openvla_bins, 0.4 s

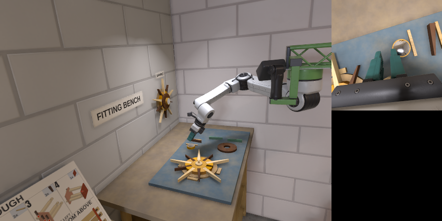R 162 178 1361, -36 77 53, 54 -29 79, 20. Base. Camera 679, -9 -96 -28

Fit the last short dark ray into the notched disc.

155 116 194 124 140 125 53 128 128 128
